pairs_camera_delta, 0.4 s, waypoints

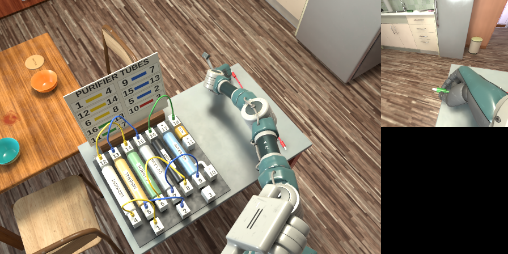R 114 -254 1615, -33 -4 94, 87 -42 28, 0, tips 15 37 124, 16 59 125, 7 44 64, -10 42 57, -22 42 52. Base. Camera 2092, -1 -50 -87

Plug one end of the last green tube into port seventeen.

position x=-18 y=+12 z=-47 rotation rx=-3.0 ry=-9.3 rz=+14.5 thumb thumb_x=+3 thumb_y=+23 thumb_z=-10 index index_x=+5 index_y=-23 index_z=-10 middle middle_x=+0 middle_y=+1 middle_z=-1 ring ring_x=-1 ring_y=+1 ring_z=-1 little little_x=+0 little_y=+0 little_z=+0 | base forward=+0 left=+0 turn_left=+0.0
